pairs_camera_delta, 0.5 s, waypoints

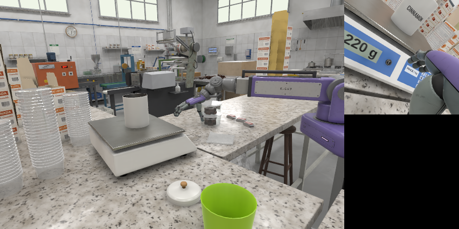R 90 21 1089, -21 96 19, -94 -14 -31, 93, tips 15 -27 114, 21 120 108, 4 122 112, -12 122 109, -29 116 86. Camera 1326, -3 -96 -26

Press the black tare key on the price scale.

position x=+1 y=+12 z=+2 rotation rx=+0.0 ry=-0.4 rz=+0.4 thumb thumb_x=+0 thumb_y=+0 thumb_z=-1 index index_x=+0 index_y=-1 index_z=+0 middle middle_x=+0 middle_y=+0 middle_z=+0 little little_x=+0 little_y=+0 little_z=+0
